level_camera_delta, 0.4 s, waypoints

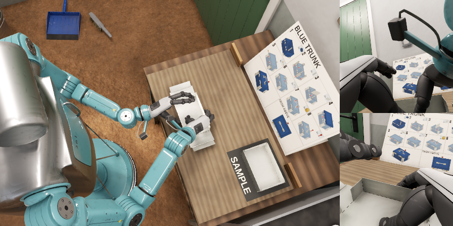R 115 1188 386, -5 81 59, 96 -12 24, 54, tips 16 12 124, 21 81 125, 4 82 125. L 63 1129 386, 88 47 -4, -41 74 -53, 96, tips 16 12 122, 21 -106 124, 4 -107 125. Base. Camera 1220, 0 95 32, 100 0 0

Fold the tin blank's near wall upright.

R497512498498500500497t499499500i500498500m501498500 L502498501500499499492t501494501i500500500m500501500 B500500500
